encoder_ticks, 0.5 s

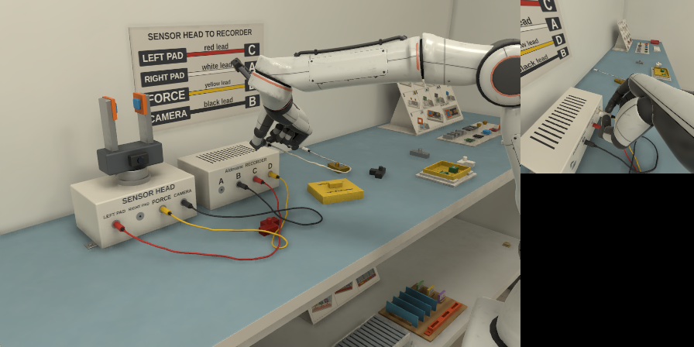R joints -11 16 83 -76 89 110, 723 -59 159, 53 -13 -84, -22 -98 1, 0, tips 25 51 154, 26 79 156, 9 64 89, -14 61 80, -31 60 72. Torso joints 356. Base. Camera 140 865 488, 51 -79 -35, -84 -54 -1
1921,2231,2996,1189,3061,3298,0,25,51,154,26,79,156,9,64,89,-14,61,80,-31,60,72,356,0,0,2048

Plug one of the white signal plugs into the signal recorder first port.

1813,2370,2904,1125,3247,3403,0,25,60,150,27,71,152,9,64,89,-14,61,79,-30,60,72,356,0,0,2048
